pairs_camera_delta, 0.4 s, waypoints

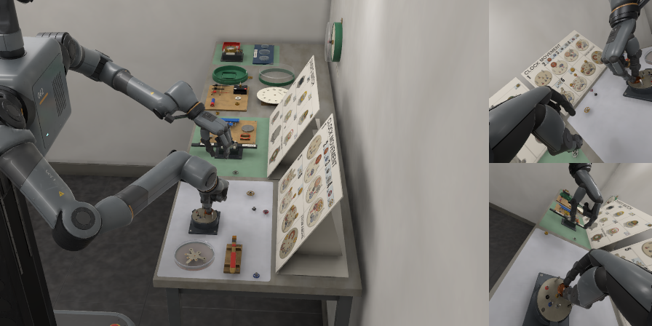R -100 127 1699, -6 81 58, 40 -51 76, 0, tips 16 37 124, 24 57 125, 6 44 65, -13 42 58. L -78 -32 1837, 21 87 44, -86 -4 50, 22, tips 16 -20 124, 26 -72 125, 6 -44 75, -13 -41 66. Base. Camera 1092, 1 -84 -55

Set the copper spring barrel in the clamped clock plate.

R: position x=+0 y=+0 z=+0 grip=+3 thumb thumb_x=+1 thumb_y=-5 thumb_z=+0 index index_x=+0 index_y=+3 index_z=+0 middle middle_x=+0 middle_y=-1 middle_z=+10 ring ring_x=+0 ring_y=-1 ring_z=+9 | L: position x=+0 y=+0 z=+0 grip=+1 thumb thumb_x=+0 thumb_y=+1 thumb_z=+0 index index_x=+0 index_y=+1 index_z=+0 middle middle_x=+0 middle_y=+0 middle_z=+0 ring ring_x=+0 ring_y=+0 ring_z=-1 | base forward=+0 left=+0 turn_left=+0.0
